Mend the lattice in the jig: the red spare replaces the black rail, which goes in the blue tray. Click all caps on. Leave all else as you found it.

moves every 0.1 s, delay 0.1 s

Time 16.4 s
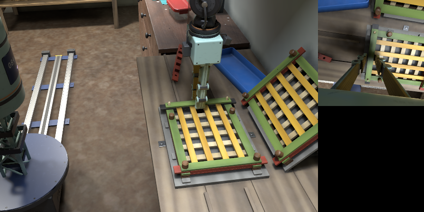C539 R535665462500600500513500401036e463488480

hold
R500500500500500500464
hold
hold
hold
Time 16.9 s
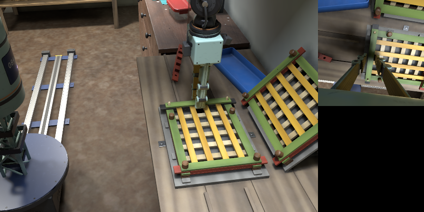C539 R535665462500600500513500401033e464488480

hold
hold
hold
hold
R501496500
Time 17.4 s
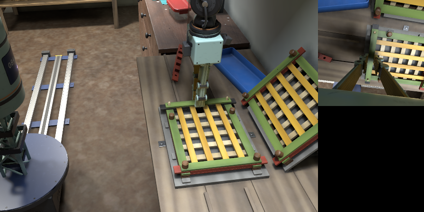C539 R535665462500600500513500401022e464488480

R500492500
R500486500
R500483501
R499482505
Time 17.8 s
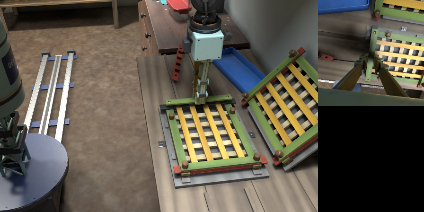C539 R535661462500600500513500401022e462486480

R498485512
R497491525
R495497537
R494502541
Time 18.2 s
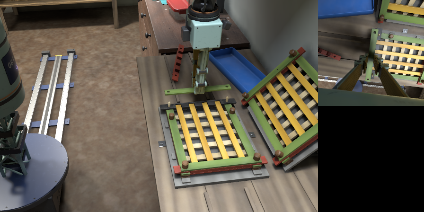C539 R534656469501600500513500401022e459481484

R495504538
R497512527
R498522516
R499532507
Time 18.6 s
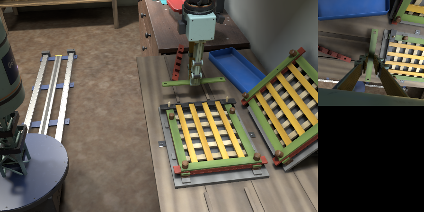C539 R532659483500600499513499401022e461480494

R499535502
R500528499
R500518499
R500507500
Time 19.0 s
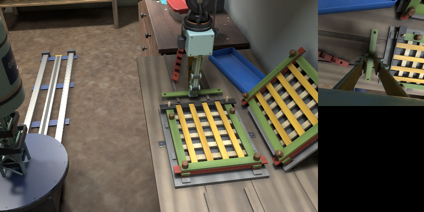C539 R532672484499600500513500401022e467489494

R500503500500500500513
hold
R500501500
hold
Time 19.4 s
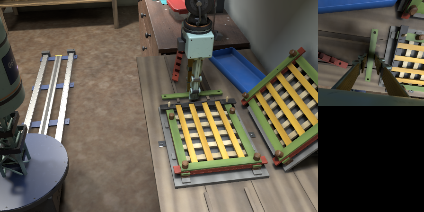C539 R532673484500600500513500401036e468490493

hold
hold
R500494500
R500486500
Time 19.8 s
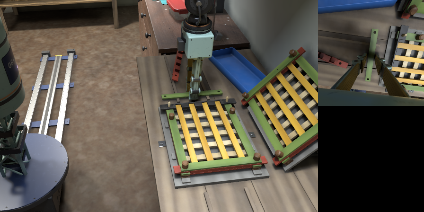C539 R532673484500600500513500401036e468490493

R500474500
R500467499500499500491
R501468495500496500500
R502477489500492500500
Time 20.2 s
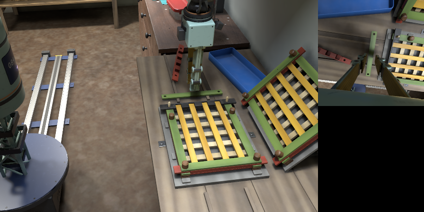C539 R532662484501600500515500401029e463483494

R505489480500484501500
R507496472500477501500
R509500465500472501500
R509500461500469500500
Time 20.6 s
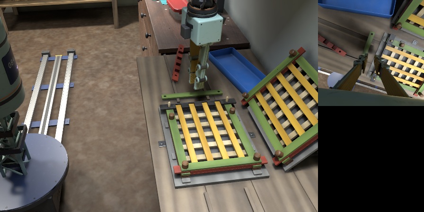C539 R534657474500600500540500408027e460481490

R510500459500467500500
R510500459500467499500
R510501459499467499500
R509501459499467499500
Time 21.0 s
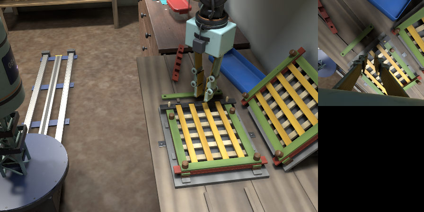C539 R538657457500600501578501438027e461485479

R510501459499467499500
R509500459499467499500
R509500462499468499500
R508501465499471499500
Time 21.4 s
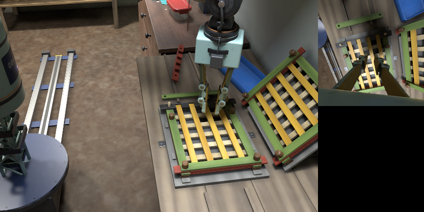C539 R542657440499600501598501482027e462490469

R507503473499478499500
R504507481498485499500
R502517490498492499500
R501524497
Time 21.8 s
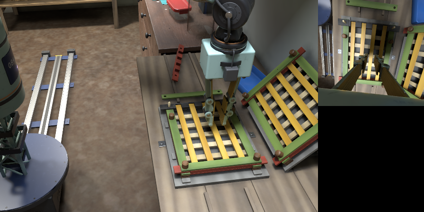C539 R545659429500600501599500512027e463496462

R501523500
R500517500
R500507500
R500503500500500500473
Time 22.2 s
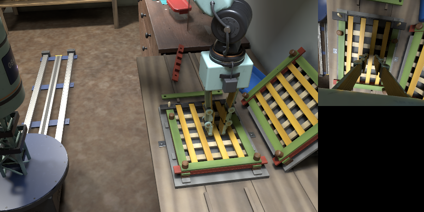C539 R545668429500600500599500513027e466501460

hold
hold
hold
hold
